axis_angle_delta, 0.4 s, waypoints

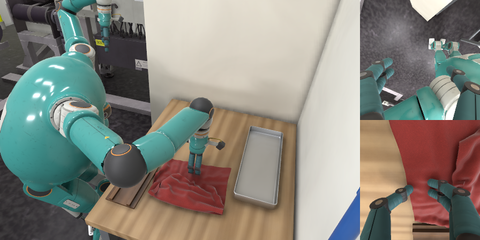R 440 -346 902, 0 0 -100, -53 -85 0, 28, tips 0 -22 145, 12 23 146, -12 23 146. L 197 327 1101, -10 -1 -99, -1 -100 1, 106, tips 0 62 145, 12 -61 146, -12 -61 146. Base. Camera 209 -950 1583, 21 77 -60, 97 -26 1

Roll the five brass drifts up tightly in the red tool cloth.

right position: 0.0 -0.1 -0.6; rotation: -0.35 -0.77 -0.53 0.1; gripper: 2.6; thumb: 0.0 0.1 0.1; index: 0.0 -0.3 0.1; middle: 0.0 -0.3 0.1
left position: 0.0 0.0 0.0; gripper: 10.7; thumb: 0.0 0.1 0.0; index: 0.0 0.1 0.0; middle: 0.0 0.0 0.0
base: 0.0 0.0 0.0
